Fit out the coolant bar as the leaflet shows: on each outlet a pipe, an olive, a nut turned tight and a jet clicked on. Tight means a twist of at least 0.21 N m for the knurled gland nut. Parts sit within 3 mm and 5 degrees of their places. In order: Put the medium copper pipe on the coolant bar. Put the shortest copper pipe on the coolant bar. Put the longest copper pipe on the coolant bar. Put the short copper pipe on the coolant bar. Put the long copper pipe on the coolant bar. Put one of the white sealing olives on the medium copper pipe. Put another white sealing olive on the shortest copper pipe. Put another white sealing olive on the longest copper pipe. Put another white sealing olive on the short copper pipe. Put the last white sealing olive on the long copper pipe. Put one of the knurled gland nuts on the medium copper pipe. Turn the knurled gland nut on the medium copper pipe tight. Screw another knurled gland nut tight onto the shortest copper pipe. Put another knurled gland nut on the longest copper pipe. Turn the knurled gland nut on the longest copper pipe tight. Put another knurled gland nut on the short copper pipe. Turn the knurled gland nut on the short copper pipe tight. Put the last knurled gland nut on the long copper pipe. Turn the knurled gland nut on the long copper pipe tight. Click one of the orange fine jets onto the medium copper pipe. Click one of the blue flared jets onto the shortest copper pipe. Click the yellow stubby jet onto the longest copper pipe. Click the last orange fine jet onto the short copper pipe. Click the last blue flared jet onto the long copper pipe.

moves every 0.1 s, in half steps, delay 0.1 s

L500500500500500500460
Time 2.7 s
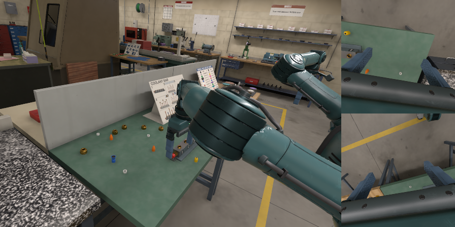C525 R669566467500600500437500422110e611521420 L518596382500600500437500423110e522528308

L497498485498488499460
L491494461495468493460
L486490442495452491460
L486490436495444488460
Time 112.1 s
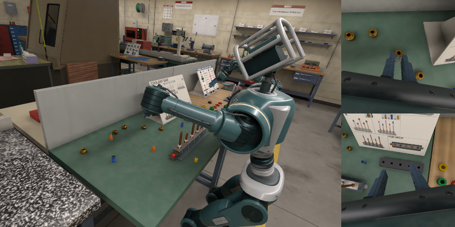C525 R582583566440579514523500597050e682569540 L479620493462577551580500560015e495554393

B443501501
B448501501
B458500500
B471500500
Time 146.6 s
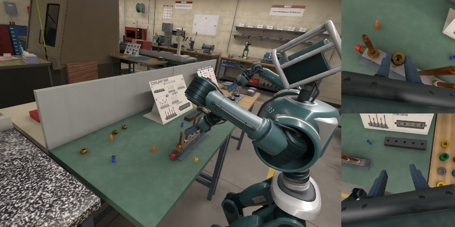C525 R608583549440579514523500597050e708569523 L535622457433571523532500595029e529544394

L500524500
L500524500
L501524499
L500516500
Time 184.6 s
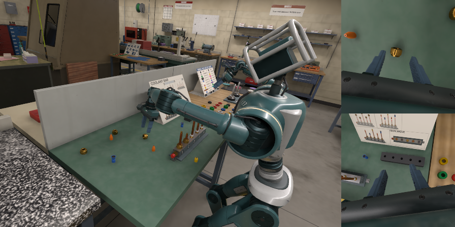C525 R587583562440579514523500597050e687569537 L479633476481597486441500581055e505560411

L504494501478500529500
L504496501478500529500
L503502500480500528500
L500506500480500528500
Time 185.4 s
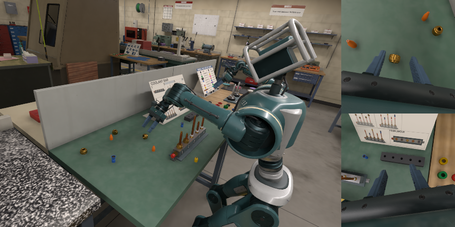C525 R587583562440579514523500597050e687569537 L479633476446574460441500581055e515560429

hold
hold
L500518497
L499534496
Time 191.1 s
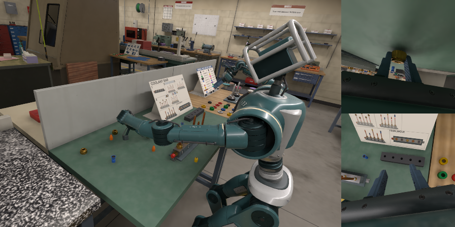C525 R587583562440579514523500597050e687569537 L485645480558569543441500581029e503591402

hold
hold
L500504500500500500521
hold
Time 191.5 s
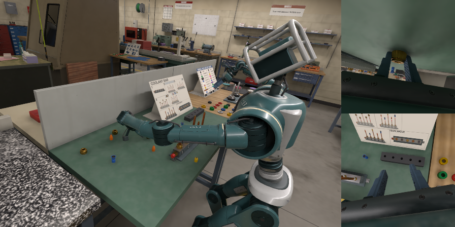C525 R587583562440579514523500597050e687569537 L485645480558569543441500581028e503591402

hold
hold
hold
hold
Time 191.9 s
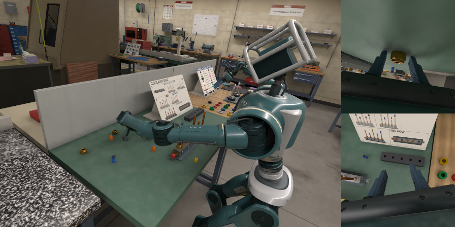C525 R587583562440579514523500597050e687569537 L485645480558569543441500581049e503591402

L501486501
L501454501
L501442501496502507500
L504458499487506518500
L506480500481508527500
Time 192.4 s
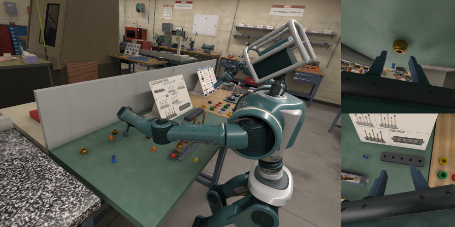C525 R587583562440579514523500597050e687569537 L485638480557571541441500581050e501587400

L504492499480510531500
L503496497481510532500
L503496497481510532500
L503496500481510532500
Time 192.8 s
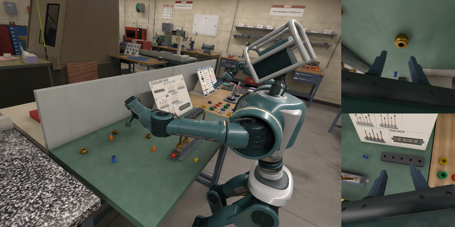C525 R587583562440579514523500597050e687569537 L486635479543586527447500585050e500580400

L504496501481510532500e503458517
L503498500483510534500
L503498500483510534500
L503498500483510534500
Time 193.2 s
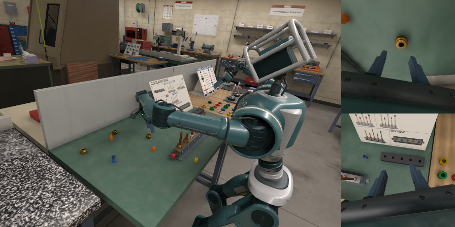C525 R587583562440579514523500597050e687569537 L487635479522597512453500588050e501571403

L503496500484510535500
L503498500485510534500
L503500503485508534500
L501502501485508534500
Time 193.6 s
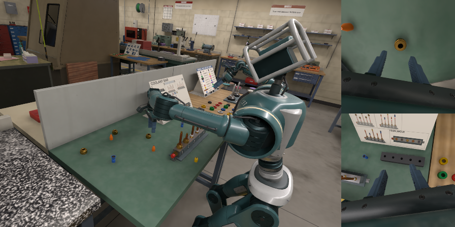C525 R587583562440579514523500597050e687569537 L487634479497600499460500592050e502565407

L501502501487510535500
L501506501487510535500
L500508503488510537500
L497510503490510532500
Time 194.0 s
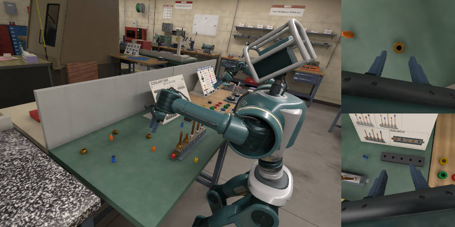C525 R587583562440579514523500597050e687569537 L488635480472595490466500594050e505561412

L494508500493508527500
L496506499494504520500
hold
hold
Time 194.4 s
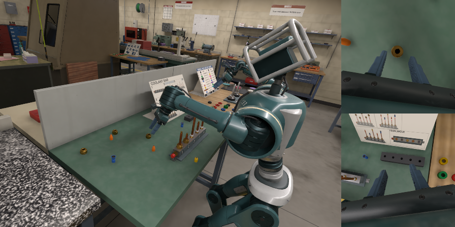C525 R587583562440579514523500597050e687569537 L487637480453587486472500596050e508560417

hold
L489520494
L479538490
L476546490
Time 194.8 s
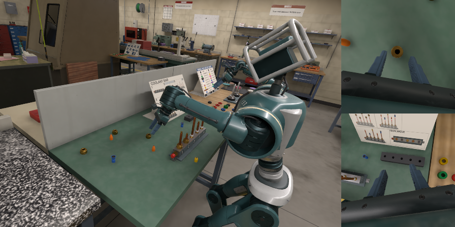C525 R587583562440579514523500597050e687569537 L486638479452587486472500596050e508561418

L479538493
L489522497
L496508499
hold
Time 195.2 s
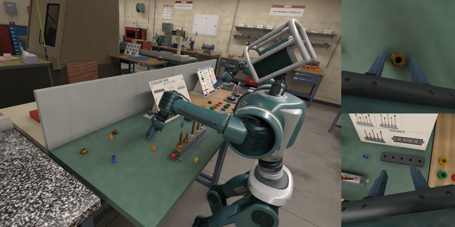C525 R587583562440579514523500597050e687569537 L482646478452587486472500596050e507566417

hold
L500500500500500500460
L500500500500500500460
L500500500500500500460
L500500500500500500464
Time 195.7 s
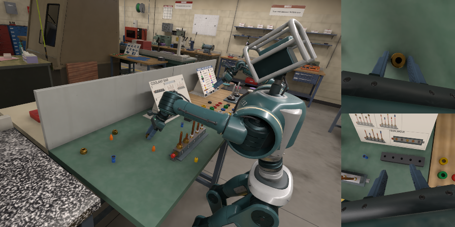C525 R587583562440579514523500597050e687569537 L482646478452587486472500596036e507566417

hold
hold
L500484500
L500454500
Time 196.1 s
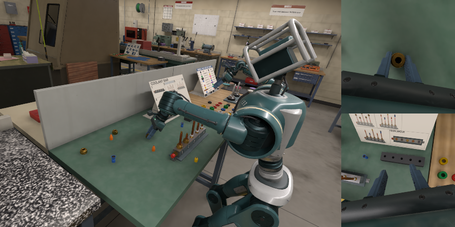C525 R587583562440579514523500597050e687569537 L482646478452587486472500596029e507566417

L501424501
L501406501
L500408500
L501422499
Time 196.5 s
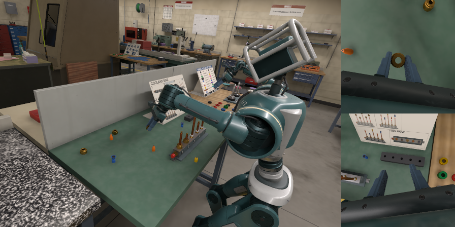C525 R587583562440579514523500597050e687569537 L482630478452587486472500596029e507558414

L501450499
L500476500
hold
hold
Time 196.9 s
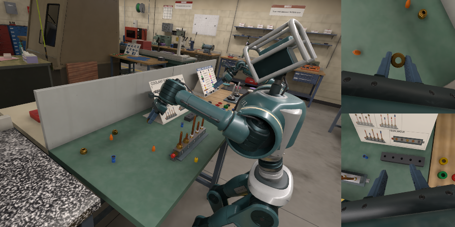C525 R587583562440579514523500597050e687569537 L482621478452587486472500596029e507552412

hold
B496500500
B483500500
B467500500
B454501500
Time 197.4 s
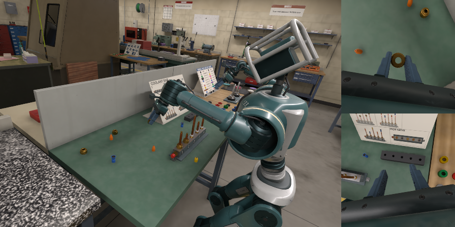C525 R590583560440579514523500597050e689569535 L485622476452587486472501596029e509552411

B451501500
B456500501
B469500501
L497502503 B486500500
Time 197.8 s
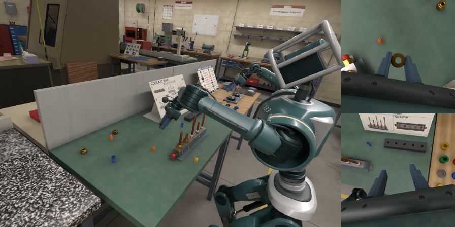C525 R607582549440579514523500597050e705569525 L502621464452587486472500596029e525552400

hold
hold
hold
hold
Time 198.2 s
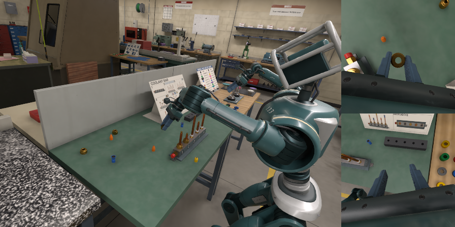C525 R608583549440579514523500597050e708569523 L503621464452587486472500596029e528552398

hold
hold
L518480496500506500500
L538460494500514500500
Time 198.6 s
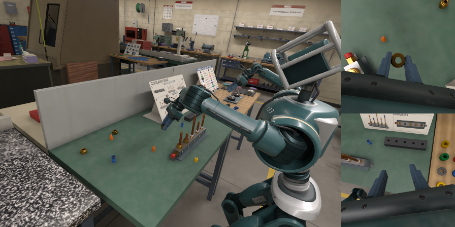C525 R608583548440579514523500597050e708569523 L503621464452587486472500596029e528552399

L557442492500522500500
L564436491500528500500
L569432491500532500500
L571434493499532499500
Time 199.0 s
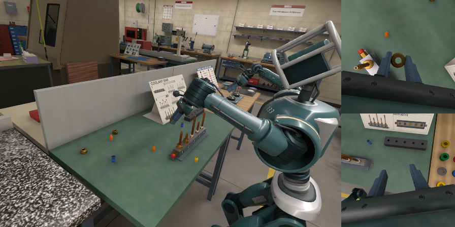C525 R608583548440579514523500597050e708569523 L515608462450586495490500599029e529545393

L572438497499532499500
L574442501500534500500
L579450507500534500500
L586458514500534500500
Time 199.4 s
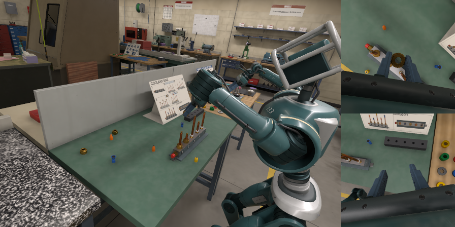C525 R608583548440579514523500597050e708569523 L531595462450586507514500599029e531537388

L587480527500532500500
L581506535500528500500e523488539
L559528529499522499500
L535536516500516500500
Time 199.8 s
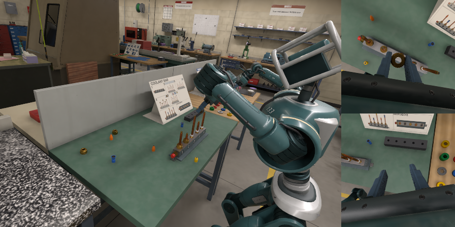C525 R608583548440579514523500597050e708569523 L548593468453586518536500593029e535532393

L514526506500508500500
L504510501
hold
hold
hold
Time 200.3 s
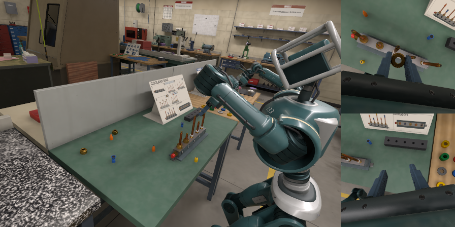C525 R608583548440579514523500597050e708569523 L551598469454587520540500592029e536534396

hold
L497500500
hold
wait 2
L486502505
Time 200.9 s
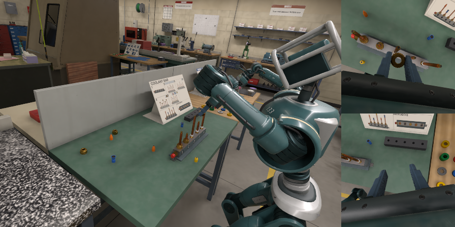C525 R608583548440579514523500597050e708569523 L551598469454587520540500592029e535534396

L474504511
L470506512
L473506509
L482506507
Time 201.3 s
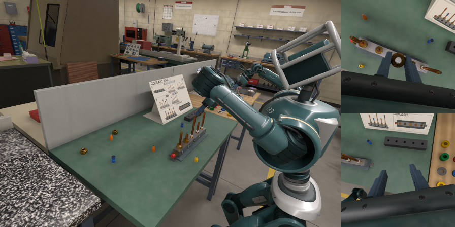C525 R608583548440579514523500597050e708569523 L546599471454587520540500592029e534535396

L487506504
L494508503
L499512501
L500518500
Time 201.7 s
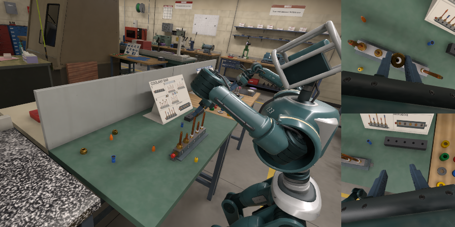C525 R608583548440579514523500597050e708569523 L544600472454587520540500592029e533537395

L500522500
L500526500
L500526500
L500526500
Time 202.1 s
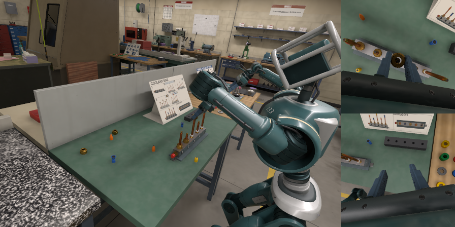C525 R608583548440579514523500597050e708569523 L543605472454587520540500592029e533539396

L500522500
L501514499
hold
hold
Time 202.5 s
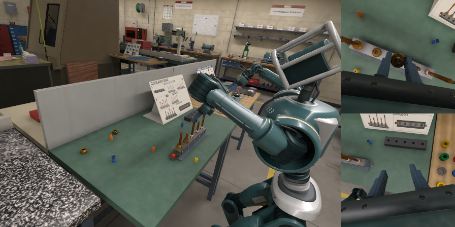C525 R608583548440579514523500597050e708569523 L544609471454587520540500592029e532541397

hold
L499532501
L499568501
L499592501
L500592500e497544525
